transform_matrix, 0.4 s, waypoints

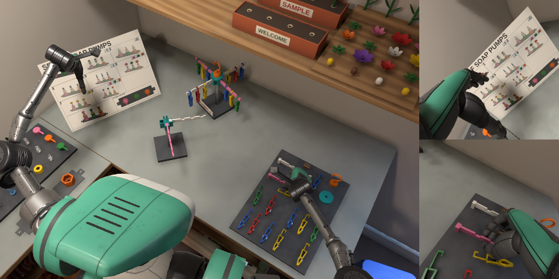R 570 -297 30, 6 26 -96, 97 -24 0, 10, tips 15 35 125, 23 60 125, 6 59 125, -10 40 66, -21 39 59. L 575 498 295, 1 -1 -100, -77 -64 0, 96, tips 15 12 123, 21 -106 124, 4 -106 125, -13 -107 122, -28 -104 102. Base. Camera -103 -246 1181, 54 20 -82, 35 -94 0
right matrix: 0.228 0.972 0.063 0.570 0.936 -0.237 0.261 -0.297 0.268 0.000 -0.963 0.030; gripper: 0.010; thumb: 0.015 0.035 0.125; index: 0.023 0.060 0.125; middle: 0.006 0.059 0.125; ring: -0.010 0.040 0.066; little: -0.021 0.039 0.059
left matrix: 0.642 -0.767 0.008 0.575 -0.767 -0.642 -0.007 0.498 0.010 -0.001 -1.000 0.295; gripper: 0.096; thumb: 0.015 0.012 0.123; index: 0.021 -0.106 0.124; middle: 0.004 -0.106 0.125; ring: -0.013 -0.107 0.122; little: -0.028 -0.104 0.102
base: 0.000 0.000 0.000

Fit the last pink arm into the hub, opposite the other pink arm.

right gripper: 0.000; thumb: 0.015 0.042 0.125; index: 0.023 0.053 0.125; middle: 0.006 0.053 0.125; ring: -0.010 0.041 0.066
